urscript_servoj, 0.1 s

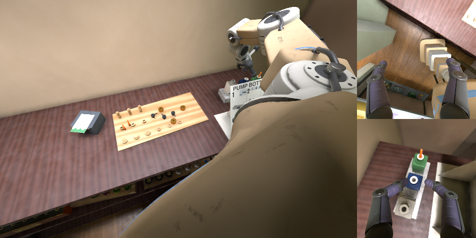R joints 91 72 -124 47 -64 -19 -90, 221 -839 993, -23 -62 -75, -94 34 1, 35, tips 0 -26 146, 0 26 146. L joints 154 29 -133 97 -84 52 -131, 355 310 1280, 0 0 -100, 0 -100 0, 126, tips 0 75 146, 0 -74 147. Torso joints 607. Base. Head -48 53. Camera 65 -58 1468, 40 -44 -80, -74 -67 0
servoj([1.5887, 1.2570, -2.1671, 0.8218, -1.1253, -0.3362, -1.5746]) # right
rq_move(184) # right
set_thumb([0.000, -0.026, 0.146]) # right
set_index([0.000, 0.026, 0.146]) # right
servoj([2.6952, 0.5028, -2.3157, 1.6850, -1.4606, 0.9042, -2.2832]) # left
rq_move(0) # left
set_thumb([0.000, 0.075, 0.146]) # left
set_index([0.000, -0.074, 0.147]) # left
set_torso([0.607])
set_base([0.000, 0.000, 0.0000])
set_head([-0.8394, 0.9305])

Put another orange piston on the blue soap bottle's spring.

servoj([1.6334, 1.2699, -2.1624, 0.8523, -1.1627, -0.3681, -1.5756]) # right
set_index([0.000, 0.025, 0.146]) # right
servoj([2.6945, 0.5039, -2.3178, 1.6834, -1.4603, 0.9036, -2.2862]) # left
